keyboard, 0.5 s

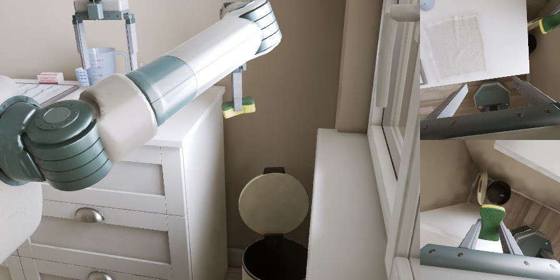R 64 413 1193, 1 100 -1, 2 -1 -100, 46. L -278 254 1093, 0 100 0, 97 0 -26, 128. Camera 1292, -2 40 91, 100 4 0

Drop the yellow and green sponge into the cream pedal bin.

R> d57 f99 s25 q9 l6 x2
